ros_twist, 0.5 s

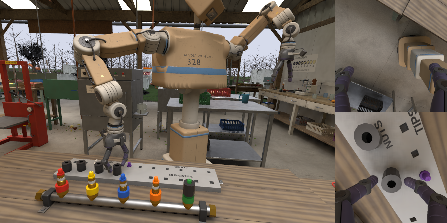R 205 -480 893, 0 0 -100, -49 87 0, 44, tips 0 -31 146, 0 30 146. L 303 359 1261, 0 0 -100, 0 -100 0, 126, tips 0 75 146, 0 -74 147. Base. Camera 848 -580 1275, -87 44 -23, 44 90 4

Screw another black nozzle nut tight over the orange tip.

right_twist: {linear: {x: 0.000, y: 0.002, z: -0.007}, angular: {x: 0.00, y: 0.00, z: 0.00}}
right_gripper: {position: 0.032}
right_thumb: {thumb_x: 0.000, thumb_y: 0.016, thumb_z: 0.000}
right_index: {index_x: 0.000, index_y: -0.013, index_z: 0.000}
left_twist: {linear: {x: 0.000, y: 0.000, z: 0.000}, angular: {x: 0.00, y: 0.00, z: 0.00}}
left_gripper: {position: 0.126}
left_thumb: {thumb_x: 0.000, thumb_y: 0.000, thumb_z: 0.000}
left_index: {index_x: 0.000, index_y: 0.000, index_z: 0.000}
cmd_vel: {linear: {x: 0.000, y: 0.000}, angular: {z: 0.000}}
